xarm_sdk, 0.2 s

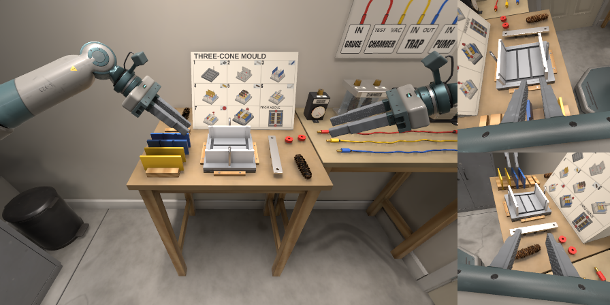R 583 -285 174, 34 74 -57, 91 -42 -1, 50. L 639 133 134, 0 -69 -72, -100 0 0, 24. Base. Head 0 40. Camera 140 -1 458, 76 0 -65, 0 -100 0
right.set_servo_cartesian([583.5, -285.3, 174.2, -179.3, -54.9, 64.4])
right.set_gripper_position(334)
left.set_servo_cartesian([639.2, 133.0, 133.9, 179.8, -43.8, -89.9])
left.set_gripper_position(162)
base.move(0.0, 0.0, 0.0)
head.move(0.1, 40.1)

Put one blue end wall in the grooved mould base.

right.set_servo_cartesian([583.5, -285.1, 174.1, -179.3, -54.9, 64.4])
left.set_servo_cartesian([658.2, 192.7, 125.8, 180.6, -51.7, -90.5])
base.move(0.0, 0.2, 0.0)
head.move(0.0, 40.1)
